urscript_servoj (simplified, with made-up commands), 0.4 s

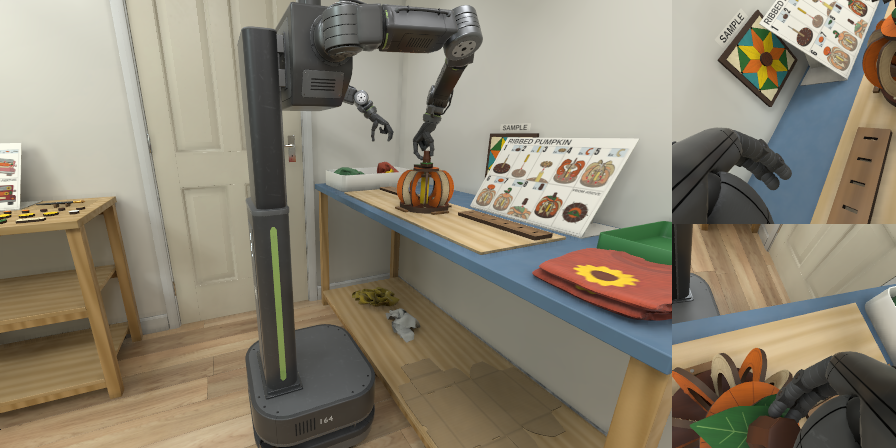R joints 94 12 -118 83 113 -56 -58, 483 0 1007, 18 -33 -93, -45 81 -38, 25, tips 13 21 104, 20 58 105, 5 58 105, -8 33 49, -18 33 45. L joints 107 81 -124 108 95 -36 -12, 483 348 1061, 0 0 -100, -83 56 0, 58, tips 13 -4 105, 20 -74 105, 5 -75 105, -9 -34 55, -18 -33 50. Torso joints 861. Base. Camera -242 -980 1088, 34 90 -28, 94 -35 -1
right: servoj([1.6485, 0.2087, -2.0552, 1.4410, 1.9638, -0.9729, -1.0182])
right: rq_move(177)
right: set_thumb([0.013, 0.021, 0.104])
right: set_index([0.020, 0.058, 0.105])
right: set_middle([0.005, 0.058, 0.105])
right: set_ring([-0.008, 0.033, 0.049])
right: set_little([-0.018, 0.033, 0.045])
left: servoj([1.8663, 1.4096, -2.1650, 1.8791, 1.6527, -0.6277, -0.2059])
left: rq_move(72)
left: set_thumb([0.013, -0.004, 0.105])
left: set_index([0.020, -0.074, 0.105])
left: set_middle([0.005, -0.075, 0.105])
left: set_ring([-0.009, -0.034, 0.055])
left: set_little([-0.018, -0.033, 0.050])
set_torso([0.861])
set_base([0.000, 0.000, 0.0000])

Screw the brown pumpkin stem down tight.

right: servoj([1.7560, 0.2182, -2.1959, 1.5700, 1.7283, -0.7424, 0.1923])
right: rq_move(224)
right: set_thumb([0.014, 0.036, 0.100])
right: set_index([0.019, 0.049, 0.103])
right: set_middle([0.005, 0.051, 0.103])
right: set_ring([-0.008, 0.034, 0.048])
right: set_little([-0.018, 0.034, 0.044])
left: servoj([1.8663, 1.4090, -2.1649, 1.8781, 1.6537, -0.6283, -0.2066])
left: set_thumb([0.013, -0.003, 0.105])
left: set_little([-0.018, -0.032, 0.049])
set_base([0.000, 0.000, 0.0002])
